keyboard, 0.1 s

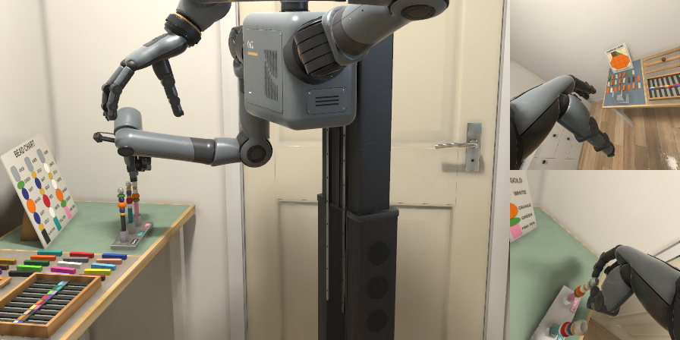R -357 486 1932, -1 100 6, 10 -6 99, 7, tips 16 29 107, 25 60 109, 6 45 64, -13 42 56. L -193 169 1155, -6 100 -1, 92 6 38, 96, tips 17 13 122, 29 -106 123, 6 -107 125, -18 -107 121. Base. Camera 639, -1 23 97, 100 2 0

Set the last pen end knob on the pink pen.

R> z5 thumb 0 1 0 index 0 2 0 middle 0 -1 2 ring 0 1 2
